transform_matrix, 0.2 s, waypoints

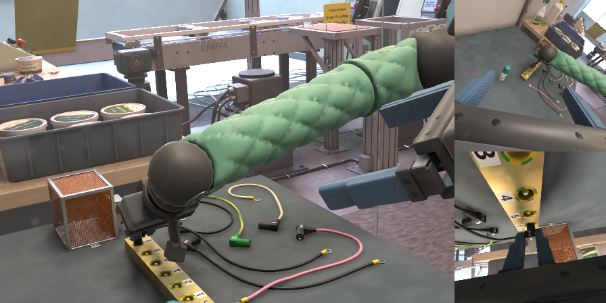R 1075 31 50, 51 -53 -67, 71 71 -2, 18. L 731 390 303, 77 -50 -39, -41 -86 30, 110. Camera 750 864 454, 20 -93 -30, -98 -19 -5
right matrix: -0.485 0.708 0.514 1.075 0.464 0.706 -0.535 0.031 -0.741 -0.021 -0.671 0.050; gripper: 0.018
left matrix: 0.489 -0.406 0.772 0.731 0.073 -0.863 -0.500 0.390 0.869 0.301 -0.392 0.303; gripper: 0.110

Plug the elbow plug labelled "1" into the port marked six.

right matrix: -0.495 0.708 0.504 1.075 0.470 0.706 -0.530 0.030 -0.731 -0.025 -0.682 0.037; gripper: 0.000
left matrix: 0.489 -0.405 0.773 0.732 0.073 -0.864 -0.499 0.390 0.869 0.300 -0.392 0.303
